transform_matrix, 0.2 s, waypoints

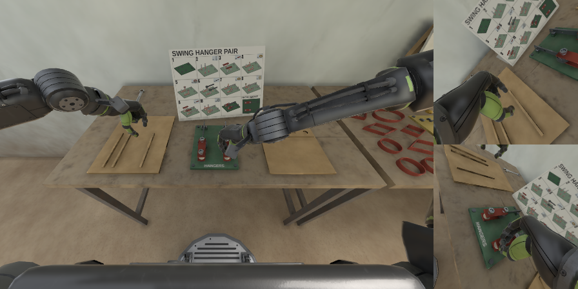R 410 -40 53, 3 1 -100, 76 65 3, 11, tips 15 35 124, 23 61 125, 7 60 125, -10 43 56, -22 42 51. L 466 266 114, 0 0 -100, -97 26 0, 22, tips 15 -21 124, 15 -72 125, 7 -44 74, -10 -40 66, -21 -39 59. Base. Head 0 50. Camera 99 0 463, 64 0 -77, 0 -100 0
right matrix: -0.647 0.762 0.030 0.410 0.762 0.647 0.011 -0.040 -0.011 0.030 -0.999 0.053; gripper: 0.011; thumb: 0.015 0.035 0.124; index: 0.023 0.061 0.125; middle: 0.007 0.060 0.125; ring: -0.010 0.043 0.056; little: -0.022 0.042 0.051
left matrix: -0.258 -0.966 -0.002 0.466 -0.966 0.258 0.002 0.266 -0.001 0.002 -1.000 0.114; gripper: 0.022; thumb: 0.015 -0.021 0.124; index: 0.015 -0.072 0.125; middle: 0.007 -0.044 0.074; ring: -0.010 -0.040 0.066; little: -0.021 -0.039 0.059
base: 0.000 0.000 0.000
head: -0.001 0.871

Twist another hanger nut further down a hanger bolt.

right matrix: -0.298 0.954 0.031 0.410 0.954 0.298 -0.002 -0.039 -0.012 0.029 -1.000 0.053; gripper: 0.000; thumb: 0.017 0.043 0.121; index: 0.023 0.057 0.124; middle: 0.006 0.056 0.123; ring: -0.011 0.043 0.056; little: -0.022 0.042 0.050
left matrix: -0.258 -0.966 -0.002 0.466 -0.966 0.258 0.001 0.267 -0.001 0.002 -1.000 0.113; gripper: 0.021
